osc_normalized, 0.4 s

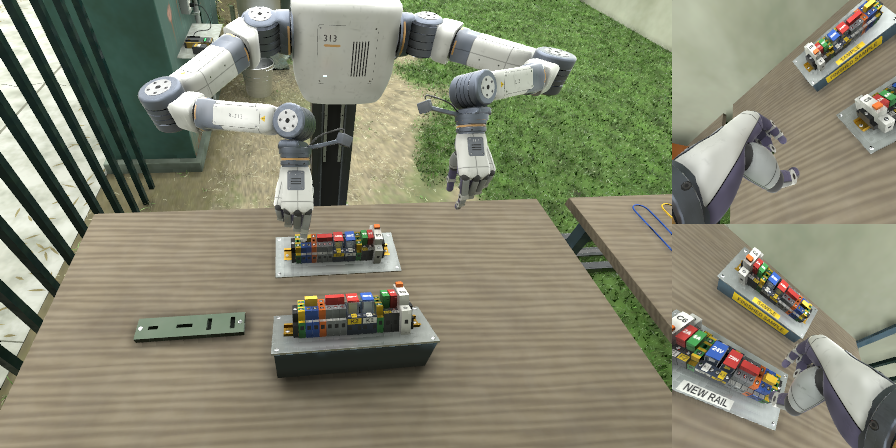R 588 -139 97, 3 0 -100, 100 -5 3, 27, tips 15 18 125, 15 76 125, 7 45 68, -10 42 60, -22 40 55. L 560 200 153, 0 0 -100, -100 0 0, 26, tips 15 -18 124, 15 -75 125, 7 -43 74, -10 -40 66, -21 -40 59. Base. Camera 1140 -158 693, -68 11 -72, 10 99 5

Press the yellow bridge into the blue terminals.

[-0.142, -0.503, 0.354, 0.002, 0.029, 0.041, 0.40, 0.000, 0.000, 0.000, 0.000, 0.000, 0.000, -0.006, 0.001, 0.014, -0.001, -0.010, 0.020, -0.003, 0.001, 0.006, 0.000, 0.000, 0.000, 0.000, 0.000, 0.000, 0.45, 0.000, 0.000, 0.000, 0.000, 0.000, 0.000, 0.000, 0.000, 0.000, 0.000, 0.000, 0.000, 0.000, 0.000, 0.000, 0.000, 0.000, 0.000]
